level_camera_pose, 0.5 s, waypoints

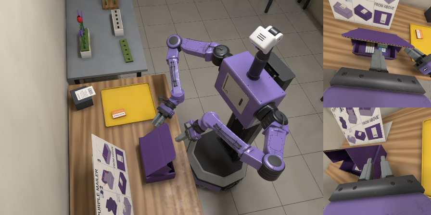R 30 1367 811, -59 45 -67, -58 34 74, 24. L 145 1257 657, -67 73 -13, -19 0 98, 0. Base. Camera 2274, 4 83 56, 100 -5 0
R507842453441545433442534574024 L536814414433573487481500598000 B500500500

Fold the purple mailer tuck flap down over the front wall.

R498843448473552419437554556024 L527804429466594493481500598000
